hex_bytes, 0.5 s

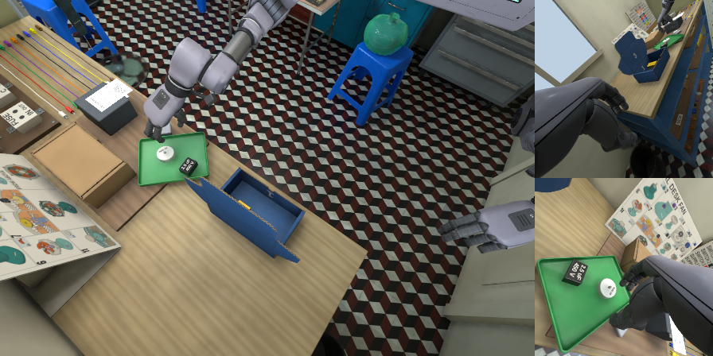R -239 607 445, -14 98 15, -71 0 -70, 53, tips 15 13 125, 23 80 125, 5 81 125, -11 40 66, -27 37 59. L 444 532 148, -25 97 -6, 94 25 23, 45, tips 15 -17 124, 23 -77 125, 5 -77 125, -11 -40 66, -27 -38 59. Base. Camera 1506, 5 89 45, 100 -6 0

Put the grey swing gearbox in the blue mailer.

5A38258A78E87FDC3A73780080080080080080080080080080080080080080080080080080080080080087F800800800800800800800800800800800800800800800800800800
